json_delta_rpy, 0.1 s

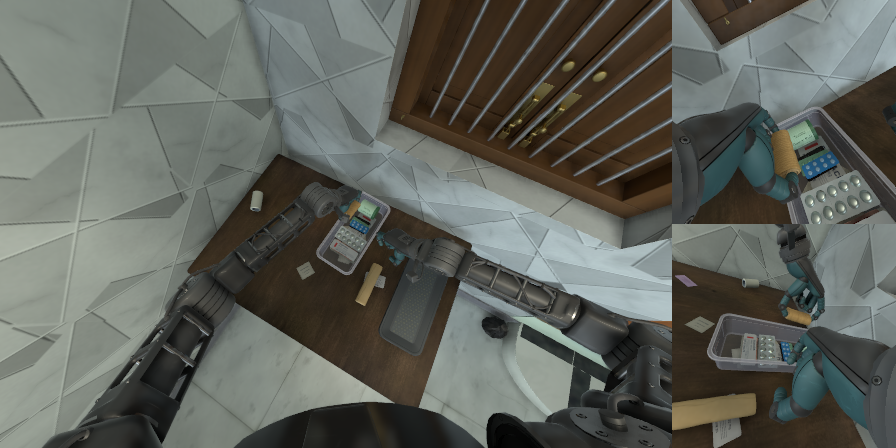R 381 -186 884, -9 17 -98, 90 43 -1, 25, tips 16 19 107, 16 75 108, 6 43 74, -10 40 66. L 543 -94 882, -13 -15 -98, -78 63 1, 41, tips 16 -10 115, 15 -87 116, 6 -44 68, -10 -41 60. Base. Head -6 69. Camera 216 -6 1605, 36 -4 -93, -10 -99 0

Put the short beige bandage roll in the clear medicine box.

{"right": {"grip": 0.27}, "left": {"position": {"x": -0.1, "y": -1.6, "z": -11.5}, "grip": 0.27}}
